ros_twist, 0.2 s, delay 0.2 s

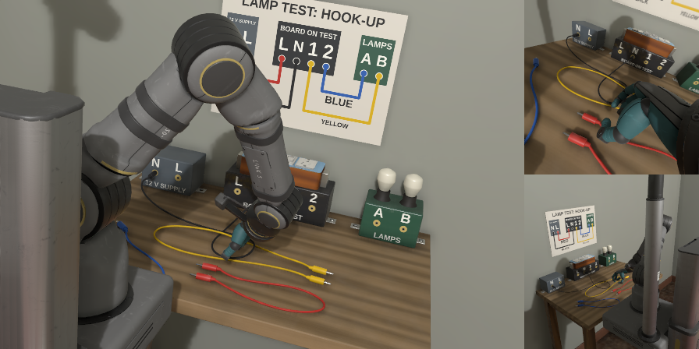R 358 -126 44, -3 47 -88, 100 -1 -4, 14, tips 14 21 90, 14 58 91, 6 36 62. Base. Camera -638 -376 596, 92 19 -35, 25 -96 13

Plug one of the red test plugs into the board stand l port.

twist: {linear: {x: 0.000, y: -0.002, z: -0.063}, angular: {x: 0.00, y: 0.00, z: 0.08}}
gripper: {position: 0.014}
thumb: {thumb_x: 0.000, thumb_y: 0.000, thumb_z: 0.000}
index: {index_x: 0.000, index_y: 0.000, index_z: 0.000}
middle: {middle_x: 0.000, middle_y: 0.000, middle_z: 0.000}
cmd_vel: {linear: {x: 0.000, y: 0.000}, angular: {z: 0.00}}
